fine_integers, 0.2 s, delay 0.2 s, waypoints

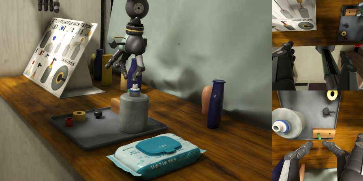R 608 -56 158, -2 8 -100, -20 98 8, 24, tips 0 -22 145, 23 103 129, 0 20 146, -23 101 131. L 420 247 373, 0 0 -100, 0 -100 0, 126, tips 0 76 145, 23 -74 147, 0 -74 147, -23 -74 147. Base. Camera 93 -951 389, 50 83 -26, 86 -51 5
60784,-5619,15824,3199,-31137,-1199,2408,0,-2193,14475,2303,10251,12923,0,1985,14647,-2303,10109,13059,41963,24729,37289,31403,12,-39,12610,0,7573,14487,2303,-7406,14654,0,-7406,14654,-2303,-7407,14654,0,0,0

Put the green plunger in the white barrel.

61239,-4375,13926,3221,-31182,-1439,2480,0,-2226,14480,2303,10210,12970,0,2033,14646,-2303,10301,12901,41931,24680,37353,31411,10,-15,12610,0,7573,14487,2303,-7406,14654,0,-7407,14654,-2303,-7407,14654,-22,-32,-2
